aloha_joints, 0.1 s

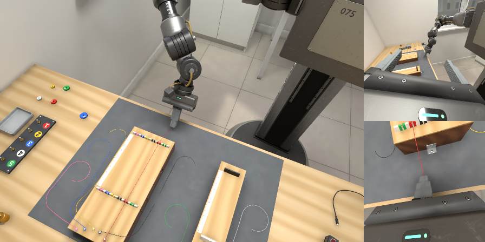R joints 93 72 -124 127 -34 -37 -61, 461 -395 822, 53 7 -84, 13 -99 0, 0. L joints 48 45 -19 114 -59 36 -126, 465 151 1140, -6 -100 -7, -94 8 -32, 110. Torso joints 693. Camera 880 -149 1536, -51 -26 -82, -51 86 4
[0.841, 0.787, -0.328, 1.997, -1.032, 0.626, -2.202, 1.00, 1.629, 1.265, -2.169, 2.223, -0.598, -0.647, -1.067, 0.00, 0.693]

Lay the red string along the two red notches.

[0.841, 0.787, -0.328, 1.996, -1.032, 0.626, -2.202, 1.00, 1.609, 1.264, -2.168, 2.213, -0.563, -0.657, -1.096, 0.32, 0.693]
